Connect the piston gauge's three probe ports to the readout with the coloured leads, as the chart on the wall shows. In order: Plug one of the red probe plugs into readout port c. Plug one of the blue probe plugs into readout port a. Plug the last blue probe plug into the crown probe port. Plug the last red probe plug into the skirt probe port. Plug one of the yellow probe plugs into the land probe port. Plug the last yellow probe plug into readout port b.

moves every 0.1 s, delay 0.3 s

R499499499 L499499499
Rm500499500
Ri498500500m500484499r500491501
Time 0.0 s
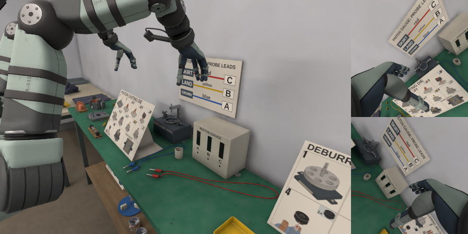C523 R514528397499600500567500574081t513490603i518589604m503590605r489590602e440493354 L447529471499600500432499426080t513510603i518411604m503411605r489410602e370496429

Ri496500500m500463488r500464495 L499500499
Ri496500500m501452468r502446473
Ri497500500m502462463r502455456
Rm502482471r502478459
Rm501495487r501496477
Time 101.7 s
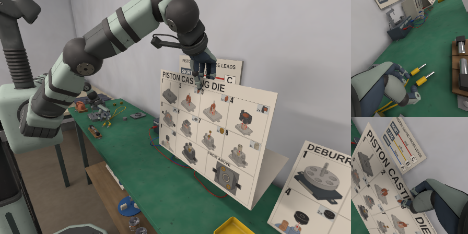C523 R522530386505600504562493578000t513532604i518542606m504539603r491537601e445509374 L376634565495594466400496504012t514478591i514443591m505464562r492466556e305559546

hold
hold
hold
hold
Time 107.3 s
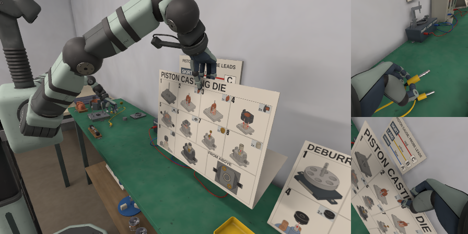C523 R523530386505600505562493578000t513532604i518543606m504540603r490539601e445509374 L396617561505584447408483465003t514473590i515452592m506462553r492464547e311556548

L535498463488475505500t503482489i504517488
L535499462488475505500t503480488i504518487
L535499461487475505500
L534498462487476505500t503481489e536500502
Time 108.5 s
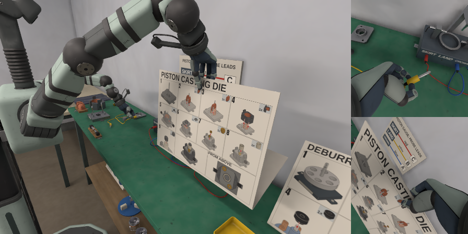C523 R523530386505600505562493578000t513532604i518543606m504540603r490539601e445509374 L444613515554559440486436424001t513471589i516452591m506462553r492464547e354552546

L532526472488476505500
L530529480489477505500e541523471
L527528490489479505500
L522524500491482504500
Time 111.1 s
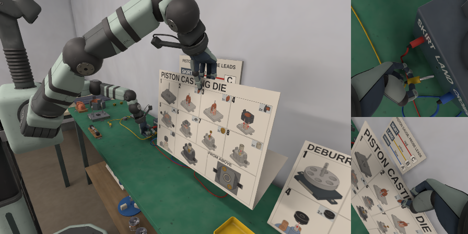C523 R523530386505600505562493578000t513532604i518543606m504540603r490539601e445509374 L472633503577555467542418461002t513472590i521453592m506462552r491463546e387564524

hold
hold
hold
hold
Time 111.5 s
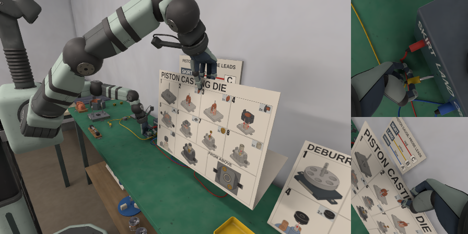C523 R523530386505600505562493578000t513532604i518543606m504540603r490539601e445509374 L473635506576557470547419466002t513472590i521453592m506462552r491463546e389565522

hold
hold
L502499502500501500500
L505498504
L505497504500501499500
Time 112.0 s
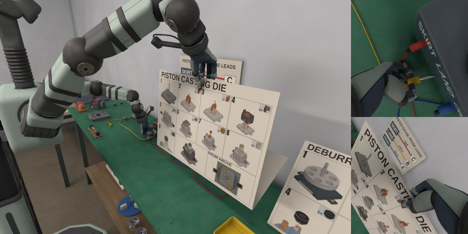C523 R523530386505600505562493578000t513532604i518543606m504540603r490539601e445509374 L473635506577557470547419466002t513472590i521453592m506462552r491463546e389565522

L504495503
L501494501
L500493499
L499492499t502488495i496511493m500500501r500500501
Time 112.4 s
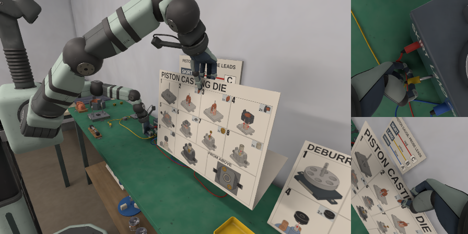C523 R523530386505600505562493578000t513532604i518543606m504540603r490539601e445509374 L475635507576557469547418466002t513472590i521453592m506462552r491463546e390565520

L499493499t502486494i497513492
L499495499t502484492i497514490
Lt503482490i500517488
Lt503483491i502517489
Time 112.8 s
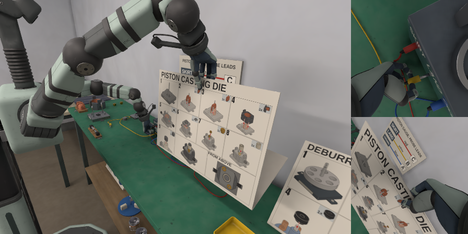C523 R523530386505600505562493578000t513532604i518543606m504540603r490539601e445509374 L475632507576557469546418466002t514472590i520453592m506462552r491463546e390563520

Lt503488494i502513492m500500499r500500499
Lt503491496i502510494
Lt502491496
hold
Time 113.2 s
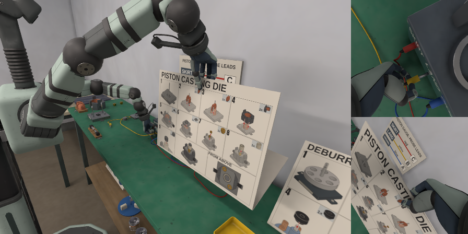C523 R523530386505600505562493578000t513532604i518543606m504540603r490539601e445509374 L476631507576556469546418466002t513472590i515452592m506462552r491463547e390563519

Rm501486490r500499500 L498500500
L498499500500500500500t502488495i498512493m500500501r500500501
Lt502486493i498513491
Rr501497499 Lt502484492i499515490
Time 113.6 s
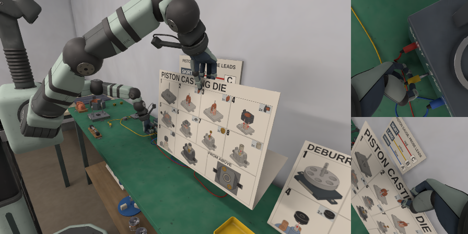C523 R523530386505600505562493578000t513532604i518543606m504540603r490539601e445509374 L476632507576557469547418466002t514472590i520452592m506462552r491463546e390563520

Lt502488495i502512493
Lt503490496i502510494
L498499501499499501500
L500498501498499502500
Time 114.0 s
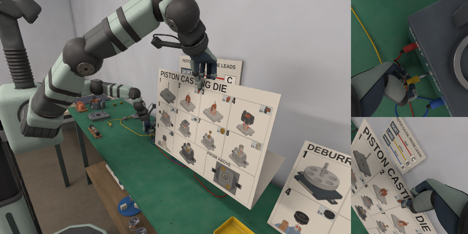C523 R523530386505600505562493578000t513532604i518542606m504540603r490539602e445509374 L476632507576557469547418466002t513472590i516452592m506462552r491463547e390563519

L501498502
L501499503500500500500
L502499504501501499500
L503499505501501498500
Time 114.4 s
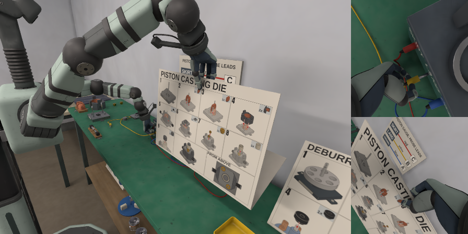C523 R523530386505600505562493578000t513532604i518542606m504540603r490539602e445509374 L476631507575558468549419467002t513472590i515452592m506462553r491463547e392562518

L504499506501501498500t503489495i502511494
L506499508t503487494i503513492
L507499508t503485493i503515491
L508498510t504484491i503517489
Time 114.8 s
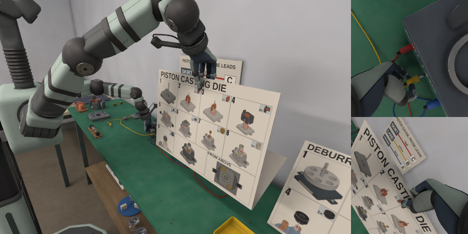C523 R522530385506600505562493578000t513532604i518542606m504540603r490539602e445509374 L478631508576557468547418466002t513472590i516452592m506462553r491463547e392562517

L509499512t505482491i504518488
L510499513t506481490i505520486
L509499513
Rr501496498 L505498510
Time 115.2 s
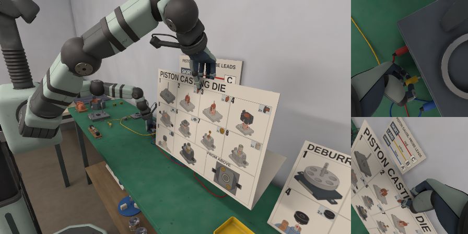C523 R522530385506600505562493578000t513532604i518543606m504540603r490539602e445509374 L480631509576557468547419466001t511470588i515452592m506462553r491463547e395563512

L499498507
L495497504
L493498501
L491497499
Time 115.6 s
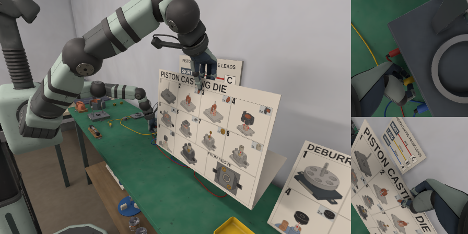C523 R523530385505600505562493578000t513532604i518543606m504540603r490538602e445509374 L482632511576557468547419466000t511469588i515454592m506461552r491463547e397563509

L491497498t506482489i505519485
L491497499
hold
hold
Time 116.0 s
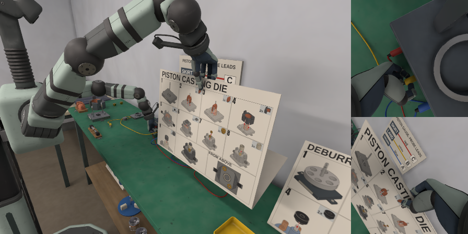C523 R523530386505600504562493578000t513532604i518543606m504540603r490538602e445509374 L482632510576557468546418466000t513469589i516454592m506461552r491463547e395562513

Lt504480489i505519484
L493498502t503483491i504516487m500501502r501501501
L494498502t501494497i501504493m500501503r501501503
Lt500505500i499492497m500503507r501503506
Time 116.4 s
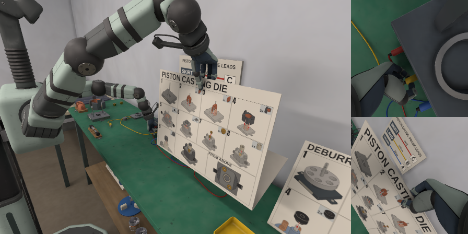C523 R523530386505600505562493578000t513532604i518543606m504540603r490538602e445509374 L481632510576557468546418465000t514469589i516455593m506461551r491463547e394562514

L495498502t500509502i499488498m500502510r500501505
Lt500510501i499489498m500501510r500501505
L497499503i499492499m499500507r500500504
Lt500503500i499494500m499499505
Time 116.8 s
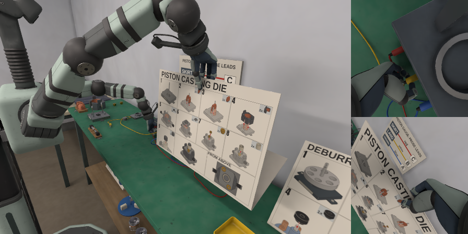C523 R523530385505600505562493578000t513532604i518543606m504540603r490538602e445509374 L481631510576557468546418465004t514473590i515448591m506464557r492466552e394562514

L498500503t500500499m499499504
L494497505i500499500
L489492506501501499500m500499503
L482484503503504499500i500502500m500500501
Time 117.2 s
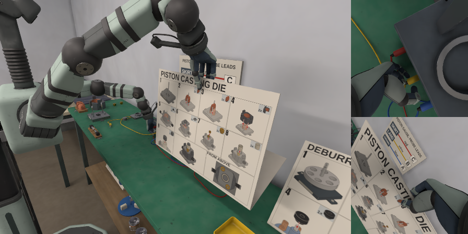C523 R522530386505600505562493578000t513532604i518543606m504540603r490538602e445509374 L480631510576557468547418466014t514479591i514440591m505464563r492466556e394562513

L475476500504509498500m500500499
L468467502507515496500i500502501m500500498e471484534
L463463506510519494500i500502501e466483535
L462462514512522494500i500502501m500500498e463481532
